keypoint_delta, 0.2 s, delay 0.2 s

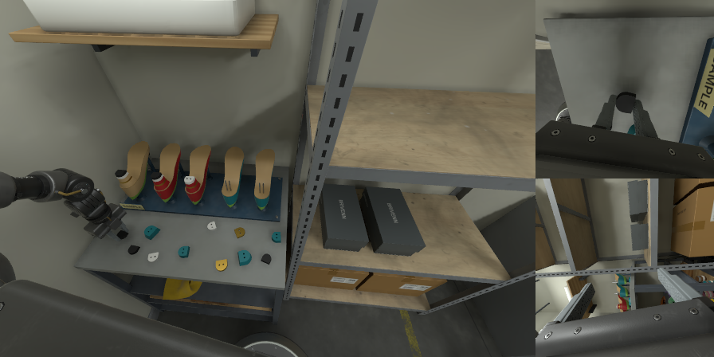R 215 776 -106, 14 -10 98, 14 99 8, 110. L -561 713 380, 0 100 0, 33 0 94, 30. Base. Camera 751, 0 73 68, 100 0 0

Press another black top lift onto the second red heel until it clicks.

R500500499 L523398512498500497502500505 B500500500
